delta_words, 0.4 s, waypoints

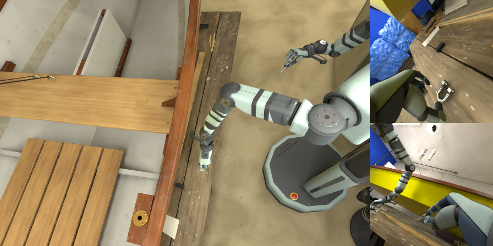R 312 1043 729, -74 42 -52, -54 -84 9, 0, tips 12 32 105, 14 45 106, 5 37 56, -8 35 50. L -129 1187 292, 1 100 0, 23 0 97, 30, tips 13 -10 91, 13 -69 92, 6 -36 62, -9 -34 55. Camera 1917, -18 90 40, 98 19 0

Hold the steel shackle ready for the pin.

R right 0 tipaway 0t501506498i501494498m500500501r500500500 L away 1 cw 1t500500500i500500500m500500500r500500500
